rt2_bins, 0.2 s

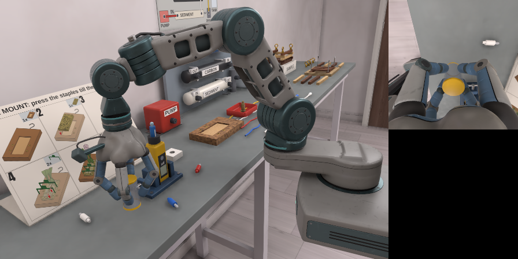R 510 334 942, 0 1 -100, 54 -84 0, 35, tips 0 -27 156, 27 0 157, 0 27 157, -26 0 157. Base. Camera 106 763 1307, 43 -82 -37, -90 -44 -7

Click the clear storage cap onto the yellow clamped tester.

0 130 121 164 128 128 130 222 128 128 128 128 128 128 128 128 128 128 128 128 128 128 128
